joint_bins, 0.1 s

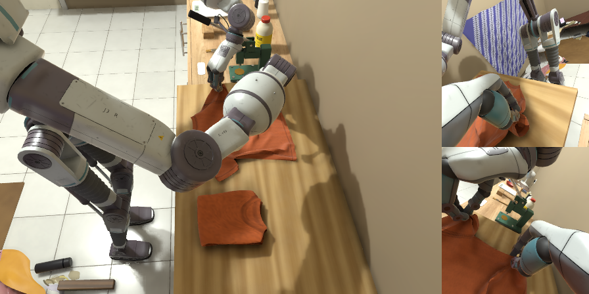R joints 63 18 -76 77 77 -52 -32, 660 146 61, 0 2 -100, 16 99 2, 0, tips 21 53 151, 31 68 154, 6 66 153. L joints 82 53 -106 99 120 -60 -95, 490 204 82, -3 -2 -100, 56 83 -4, 0, tips 20 -54 151, 28 -68 154, 6 -67 153. Torso joints 568. Base. Camera 438 -731 922, 4 60 -80, 100 -7 0

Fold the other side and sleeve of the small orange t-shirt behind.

128 127 128 127 127 128 129 0 128 128 128 128 128 128 128 128 128 129 128 126 126 130 129 125 1 128 128 128 128 128 128 128 128 128 128 128 128 128
